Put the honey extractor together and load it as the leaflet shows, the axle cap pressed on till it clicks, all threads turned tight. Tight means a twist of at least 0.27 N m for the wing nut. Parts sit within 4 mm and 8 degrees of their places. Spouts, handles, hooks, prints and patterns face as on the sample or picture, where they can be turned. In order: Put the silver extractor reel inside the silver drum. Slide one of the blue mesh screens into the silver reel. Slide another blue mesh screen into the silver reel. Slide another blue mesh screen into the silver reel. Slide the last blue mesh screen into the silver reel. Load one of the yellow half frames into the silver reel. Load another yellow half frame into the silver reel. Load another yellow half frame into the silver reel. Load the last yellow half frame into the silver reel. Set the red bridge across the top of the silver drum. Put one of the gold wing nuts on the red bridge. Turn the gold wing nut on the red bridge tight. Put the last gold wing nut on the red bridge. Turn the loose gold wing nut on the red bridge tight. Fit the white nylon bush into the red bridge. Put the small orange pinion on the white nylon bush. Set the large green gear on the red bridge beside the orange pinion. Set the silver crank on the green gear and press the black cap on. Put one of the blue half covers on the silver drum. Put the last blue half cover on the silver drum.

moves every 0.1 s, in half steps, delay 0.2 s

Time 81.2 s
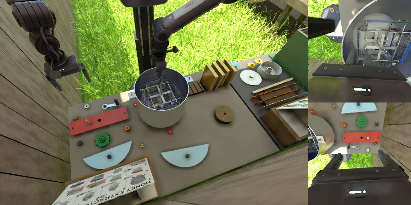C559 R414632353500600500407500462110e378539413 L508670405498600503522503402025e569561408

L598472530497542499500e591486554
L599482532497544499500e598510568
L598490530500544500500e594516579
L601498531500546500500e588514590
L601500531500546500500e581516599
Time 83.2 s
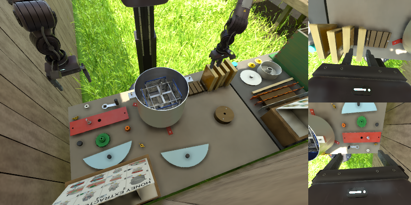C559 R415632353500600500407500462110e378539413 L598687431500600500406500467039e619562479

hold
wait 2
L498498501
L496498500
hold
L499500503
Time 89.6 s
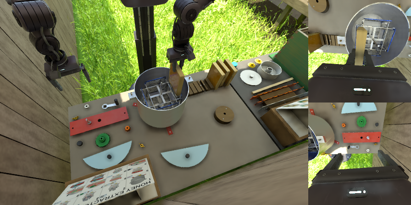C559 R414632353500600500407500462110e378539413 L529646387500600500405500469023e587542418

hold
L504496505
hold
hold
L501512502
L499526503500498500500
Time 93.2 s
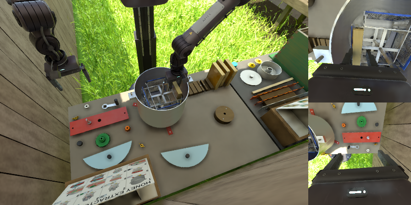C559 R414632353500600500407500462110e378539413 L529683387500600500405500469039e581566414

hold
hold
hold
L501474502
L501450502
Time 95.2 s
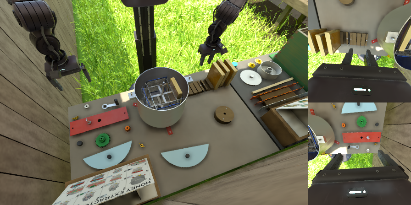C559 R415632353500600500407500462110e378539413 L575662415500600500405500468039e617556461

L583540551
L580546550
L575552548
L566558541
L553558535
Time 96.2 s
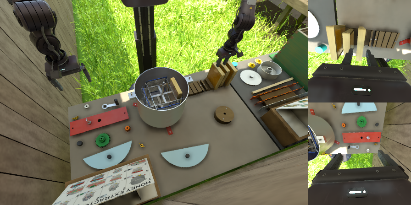C559 R415632353500600500407500462110e378539413 L609687435500600500405500468039e619561485

hold
hold
hold
L497498499
L496498500
hold
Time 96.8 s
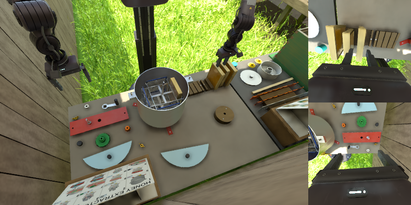C559 R415632353500600500407500462110e378539413 L609687435500600500405500468039e619561485

hold
hold
L499518503
L498536501
L498542501e497520467
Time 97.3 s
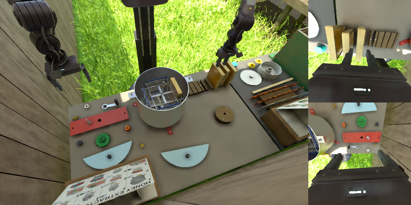C559 R415632353500600500407500462110e378539413 L609687435500600500405500468039e619561484

L500540500
L498534505
L498522501
L499510503
hold
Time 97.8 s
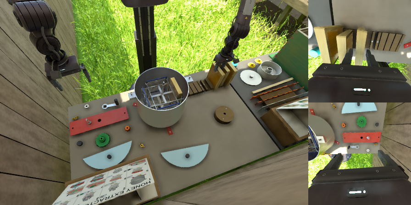C559 R415632353500600500407500462110e378539413 L609698435500600500405500468039e619565476

hold
L498500501500502500461
hold
L499498503
hold
hold
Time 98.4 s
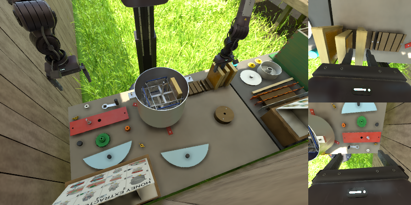C559 R415632353500600500407500462110e378539413 L609699435500600500405500469039e619566475

hold
hold
hold
L498474501
L498448501
L497430499
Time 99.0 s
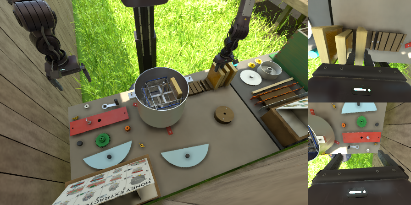C559 R415632353500600500407500462110e378539413 L609699435500600500405500469023e619566475

L492418497
L480408482
L470406469
L460410460
L454414456
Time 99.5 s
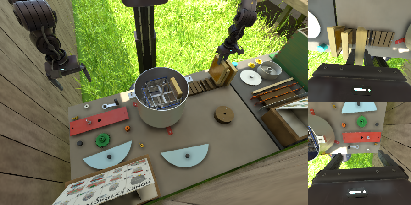C559 R415631353500600500407500462110e378539413 L606677432500600500405500469023e619560487

L447418452
L443420454
L440424453499500503500
L436428452
L433432451
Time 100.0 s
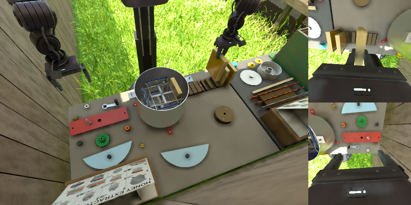C559 R415632353500600500407500462110e378539413 L592655419500600500405500469023e619559484

L431434452e495486422
Re505494496 L428438454e488476416
L423440453499500503500e480462413
L422442456e474450413
L420444456e465440413
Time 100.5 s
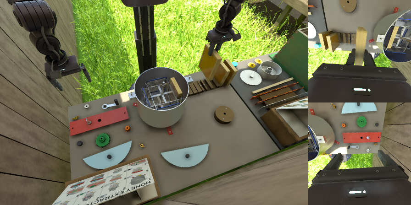C559 R415632353500600500407500462110e378538413 L573637406498600500405499468023e618556465

L416450458e455430415
L415452459e445422421
L413456459499500503500e432422428
L411460460e428434434
L410464463e429458436
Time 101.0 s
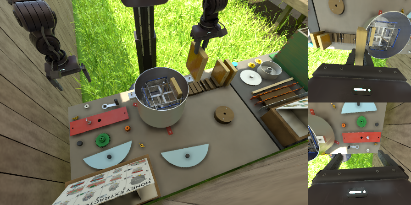C559 R415632353500600500407500462110e378538413 L550623393498600500405498468023e607538442

L406470464e424466438
L403478468e417466443
L403484468e416478447
L403494472e417494449
L402506475499500503500e415508450
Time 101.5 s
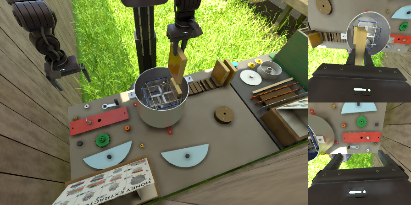C559 R414632352500600500407500462110e378538413 L524616382497600500405497468023e586525425

L408522479e419518455
L418536483e424526459
L438550490e439534466
L458560497
L478570500
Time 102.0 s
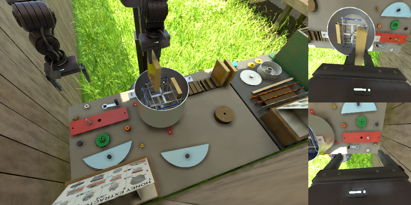C559 R414632352500600500407500462110e378538413 L498622375496600500405496469023e564527412

L494576502
L501566504
L501550504
L501532502
L500516504
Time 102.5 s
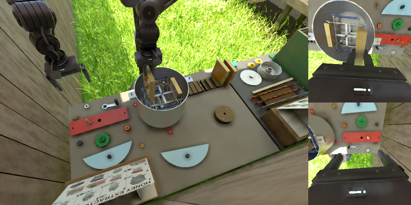C559 R415632352500600500407500462110e378538413 L493642375496600500405496468023e556539407

L501504504
hold
hold
hold
hold
hold
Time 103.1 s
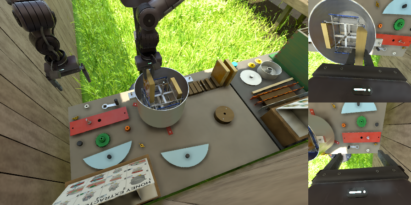C559 R414632353500600500407500462110e378538413 L493646375496600500405496468023e555542406

L504496505
hold
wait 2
L501510502
L500524500
L501526502
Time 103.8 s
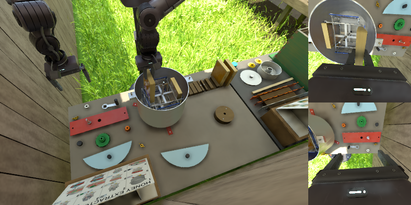C559 R414632353500600500407500462110e378538413 L493646375496600500405496468023e555542406

L501520502
L501516504
L501514504
L501512504
L501510504
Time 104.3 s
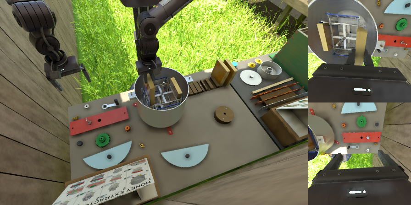C559 R414632352500600500407500462110e378538413 L493653374496600500405496468023e554546405

L501504504
hold
hold
L501516502
L501538502
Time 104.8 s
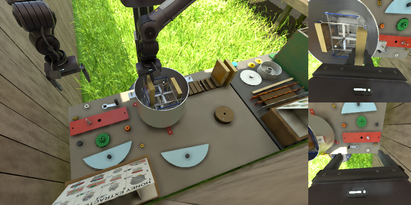C559 R414632352500600500407500462110e378538413 L493656375496600500405496468023e553548405

L499552503
L499558503
L499560503
L501558502
L500548504
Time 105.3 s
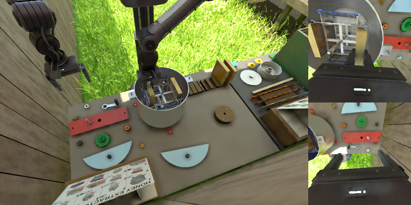C559 R414632352500600500407500462110e378538413 L492669374496600500405496468023e550556404

L501536504
L501522502
L501514502
L501506504
hold
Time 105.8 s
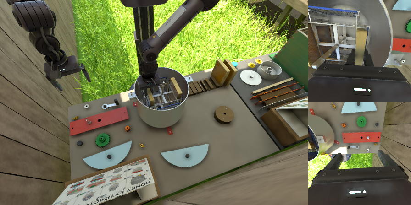C559 R414632353500600500407500462110e378538413 L492681374496600500405496468023e546565404

hold
L501500504500500500516
hold
hold
hold
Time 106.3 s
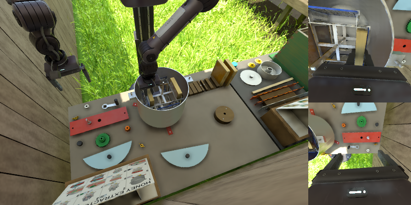C559 R414632353500600500407500462110e378538413 L491682374496600500405496468023e546566404

hold
hold
hold
hold
hold
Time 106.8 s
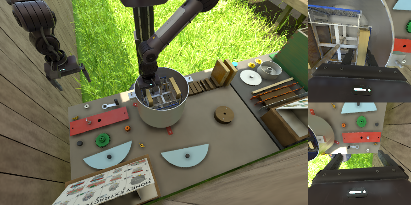C559 R414632353500600500407500462110e378538413 L491682374496600500405496468040e546566404

hold
hold
hold
hold
hold
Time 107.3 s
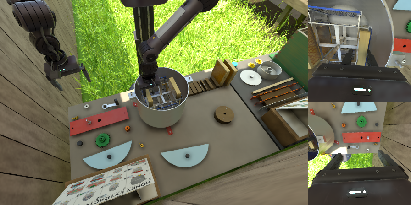C559 R414632353500600500407500462110e378538413 L491682374496600500405496468039e546566404

L503474503
L505448502
L505434502
L507426506e516450498
L517422510e527446502
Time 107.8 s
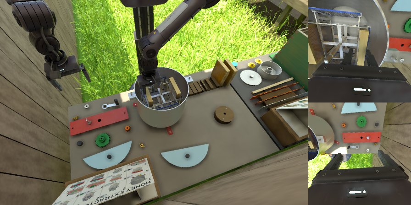C559 R414632353500600500407500462110e378538413 L492675374496600500405496468039e548562404

L529422519e542450507
L548432528e555454513
L564446537e561456519
L578462544
L586474549
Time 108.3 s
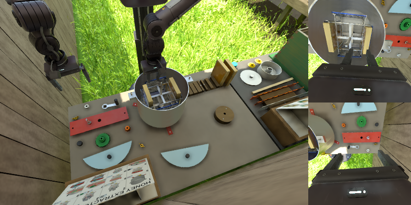C559 R414632353500600500407500462110e378538413 L500655379496600499405496468039e559548406

L592486552501498497500
L592496552
L590502552
L590506552
L592510552e579520563
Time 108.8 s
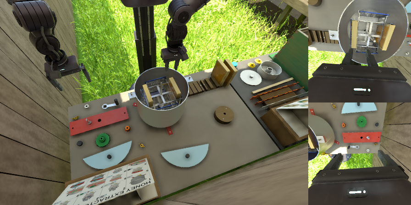C559 R415632353500600500407500462110e378538413 L524650392497600500405497467039e582541416

L592516552e581542573
L592520552e579548585
Re502506495 L591520550e569546591
L591522550499498498500e559542599
L589524551e546534598
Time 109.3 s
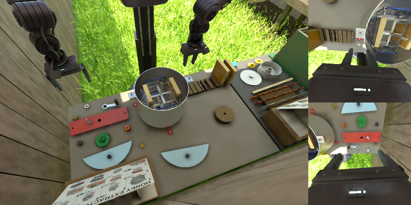C559 R415632353500600500407500462110e378538413 L549654406497600500405497468039e606548436

L586526549501500497500e536528600
L586528548e525528600
L588530547e516518593
L588532547e508512590
L586534548499498498500
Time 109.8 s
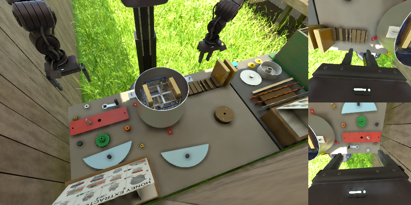C559 R415631353500600500407500462110e378540413 L574661419498600500406498467039e618558466

L586534548
L586534548
L583538546
L582542545499500498500
L580544544
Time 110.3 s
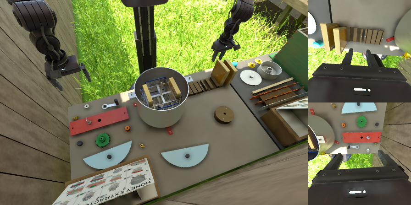C559 R415632353500600500407500462110e378539413 L596670431499600500406499466039e619560489

L569544539
L561542534
L541534522
L520526512
L504514505
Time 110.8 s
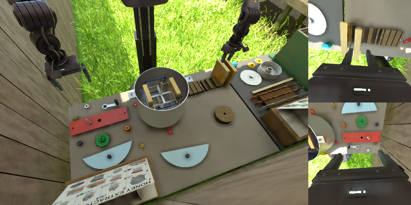C559 R415632353500600500407500462110e378539413 L618684442499600500406499466039e618559494

hold
hold
L499498503
L499500503
L496516501501502497500
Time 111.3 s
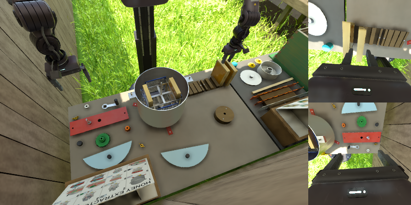C559 R415632353500600500407500462110e378539413 L620687443499600500406499466039e618560492

L494534500
L496540500
L498538501
L499532503
L497524503e497514482
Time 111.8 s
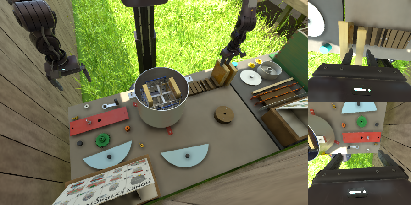C559 R415632353500600500407500462110e378539413 L619693443500600500406501467039e619561485

L497512503
hold
hold
hold
hold
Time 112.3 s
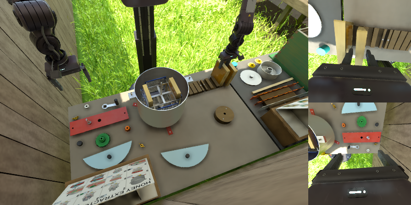C559 R415632353500600500407500462110e378539413 L619699443501600500406501467039e619564481

hold
hold
L498498501
hold
hold
L498500501500500500461
hold
L499498503
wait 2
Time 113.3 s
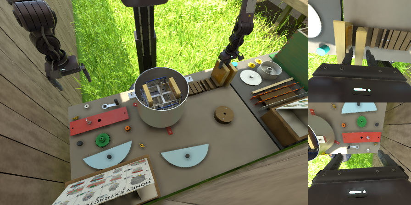C559 R415632353500600500407500462110e378539413 L619699443500600500406501467031e619564481

hold
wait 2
L498474501
L498448501
L497430497
L493420494
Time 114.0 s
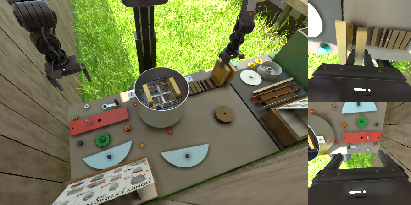C559 R415632353500600500407500462110e378539413 L619695443500600500406501467023e619563483

L486414475498496501500
L479410459498492501500
L473412444500484500500
L468418437500476500500
L463424433500470500500
